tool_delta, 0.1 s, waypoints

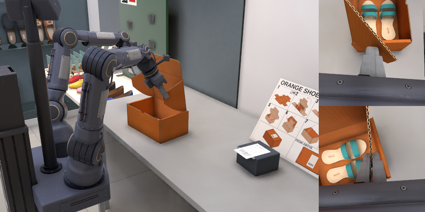R 20 530 1452, 45 87 21, 44 -1 -90, 3. L -109 526 1702, 40 76 -51, -84 8 -54, 0. Base. Camera 738, 0 37 93, 100 1 0

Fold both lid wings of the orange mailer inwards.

R496501502498501498498 L531516528501500501502 B500499500
